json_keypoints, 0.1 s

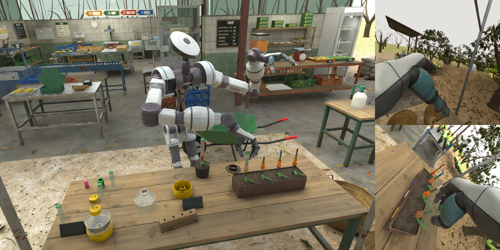R 771 -21 281, 30 -13 -95, 51 86 5, 41, tips 21 27 153, 34 89 155, 9 89 154. L 590 450 714, 81 -20 -55, -49 -75 -44, 119, tips 21 14 152, 30 -130 154, 6 -130 154. Base. Camera 1609 -964 1041, -77 48 -42, 54 84 -2
{"right": {"points": [735.1, -5.5, 394.0, 755.5, -47.1, 279.1, 786.8, 5.6, 282.0], "thumb": [21.5, 27.0, 153.3], "index": [34.2, 88.8, 154.7], "middle": [8.6, 88.9, 154.4]}, "left": {"points": [493.6, 474.7, 780.2, 556.4, 397.9, 683.3, 624.5, 502.8, 744.0], "thumb": [21.4, 13.5, 151.9], "index": [29.9, -129.6, 153.6], "middle": [5.8, -130.2, 154.5]}, "base": [0.0, 0.0, 0.000]}

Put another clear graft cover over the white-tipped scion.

{"right": {"points": [735.1, -5.5, 407.0, 755.3, -47.4, 292.1, 787.0, 6.0, 295.0], "thumb": [21.7, 26.9, 153.3], "index": [33.3, 89.5, 154.7], "middle": [9.4, 89.4, 154.4]}, "left": {"points": [493.7, 474.6, 780.2, 556.5, 397.9, 683.3, 624.6, 502.8, 744.0], "thumb": [21.3, 13.5, 151.9], "index": [29.9, -129.5, 153.6], "middle": [5.8, -130.1, 154.5]}, "base": [0.0, -0.1, 0.000]}
